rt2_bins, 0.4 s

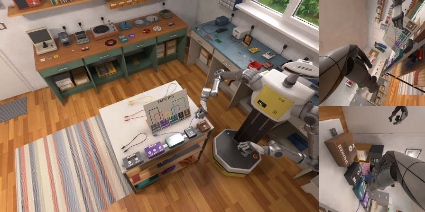R 482 -354 129, 78 -12 -61, 18 98 4, 0, tips 18 42 122, 19 60 124, 7 49 67, -11 47 60. L 484 79 181, 73 -32 -60, -18 76 -63, 14, tips 16 -29 122, 18 -72 124, 7 -47 80, -11 -44 71. Base. Camera 1251 133 1408, -36 -49 -79, -79 62 -2

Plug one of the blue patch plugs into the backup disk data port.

0 168 145 121 129 127 128 255 129 133 125 129 122 124 128 128 129 128 128 129 128 128 128 128 128 128 220 128 128 128 128 128 128 128 128 128 128 128 128 128 128 128
